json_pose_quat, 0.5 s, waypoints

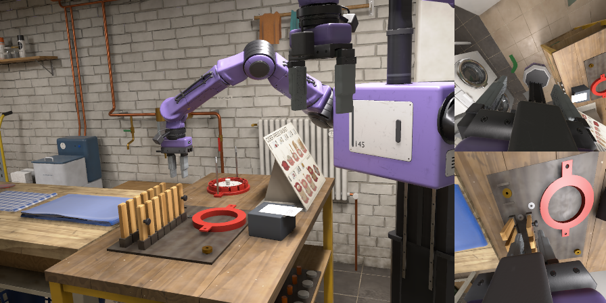R 476 -525 174, 0 0 -100, -60 80 0, 32. L 537 211 436, 0 0 -100, 0 -100 0, 94. Base. Camera 1017 713 494, -50 -84 -19, -85 52 -6
{"right": {"position": [0.476, -0.525, 0.174], "rotation": [0.001, 0.318, -0.948, 0.001], "gripper": 0.032}, "left": {"position": [0.537, 0.211, 0.436], "rotation": [0.000, 1.000, 0.000, 0.000], "gripper": 0.094}, "base": [0.000, 0.000, 0.000]}

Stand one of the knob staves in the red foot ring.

{"right": {"position": [0.480, -0.525, 0.124], "rotation": [-0.001, 0.314, -0.949, -0.003]}, "left": {"position": [0.536, 0.210, 0.436]}}
